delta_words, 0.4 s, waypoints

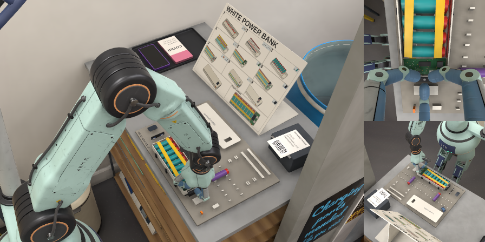R 36 1032 650, -9 98 15, 100 9 1, 16, tips 0 -16 132, 14 8 131, -14 8 132. Base. Camera 1062, 0 74 67, 100 0 0

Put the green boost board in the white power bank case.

R left 8 up 7 away 9 tipnear 3 tipright 2 open 4t500498501i502501501m499501501 B500500500
